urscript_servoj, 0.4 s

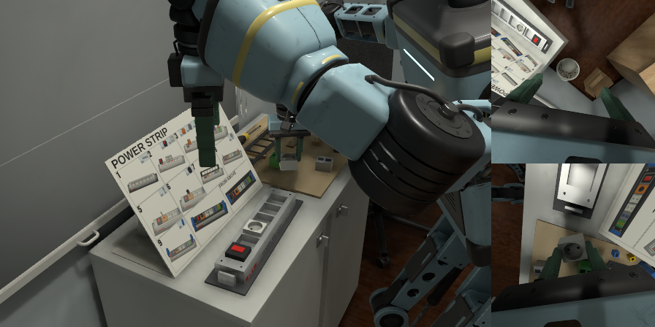R joints 98 64 -106 127 -110 74 -25, 347 -284 107, 0 -1 -100, 100 3 0, 45. L joints 123 40 -75 84 -80 115 -133, 509 263 459, 0 0 -100, 0 100 0, 110. Torso joints 472. Base. Camera 457 838 753, 1 -86 -51, -100 1 -2
servoj([1.7078, 1.1179, -1.8537, 2.2221, -1.9117, 1.2846, -0.4389]) # right
rq_move(151) # right
servoj([2.1450, 0.7051, -1.3133, 1.4630, -1.3990, 2.0101, -2.3181]) # left
rq_move(0) # left
set_torso([0.472])
set_base([0.000, 0.000, 0.0000])

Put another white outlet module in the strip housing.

servoj([1.6832, 0.7935, -1.7882, 2.0724, -1.8746, 1.3287, -0.0373]) # right
rq_move(173) # right
servoj([2.1422, 0.7058, -1.3140, 1.4628, -1.3994, 2.0083, -2.3194]) # left
